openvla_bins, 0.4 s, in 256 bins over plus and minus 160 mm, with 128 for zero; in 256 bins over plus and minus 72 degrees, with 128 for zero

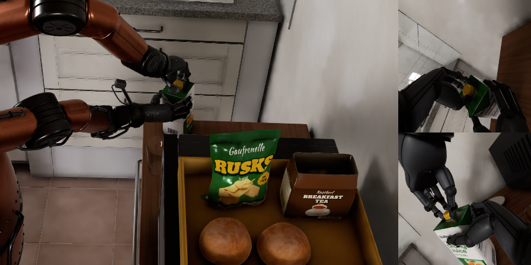R -59 -96 1557, 49 -52 71, 87 35 -34, 59, tips 14 3 104, 18 74 105, 3 74 105, -10 75 102. L -56 -124 1535, 2 58 81, -61 65 -46, 15, tips 6 -27 103, 22 -55 105, 1 -56 105, -9 -36 47. Camera 2019, 9 -73 -68

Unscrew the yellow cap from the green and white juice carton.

128 128 128 128 128 128 138 129 128 129 128 128 128 128 128 128 128 128 128 128 128 128 128 126 125 0 129 128 128 128 129 127 128 128 128 128 128 128
